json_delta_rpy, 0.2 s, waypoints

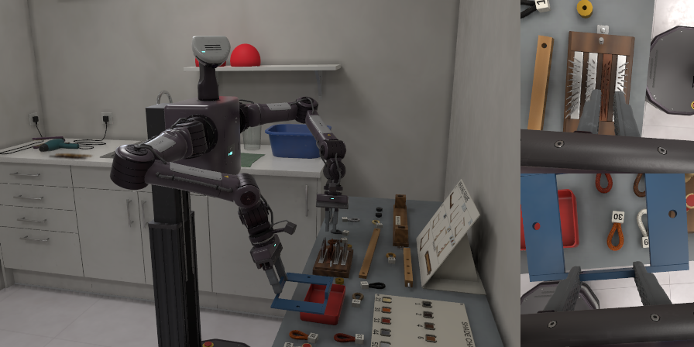R 383 -368 148, 34 1 -94, 1 -100 0, 59. L 459 99 135, 0 -34 -94, -100 0 0, 14. Base. Camera 662 -1529 768, -26 93 -25, 96 27 -2

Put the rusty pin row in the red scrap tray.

{"right": {"position": {"x": -0.3, "y": -26.0, "z": 0.9}, "rotation": {"roll": -0.3, "pitch": -0.3, "yaw": -0.1}, "grip": 0.45}, "left": {"position": {"x": 0.7, "y": -9.1, "z": -16.6}, "rotation": {"roll": -0.2, "pitch": -0.1, "yaw": 0.1}}, "base": {"forward": 0.0, "left": -0.1, "turn_left": 0.0}}
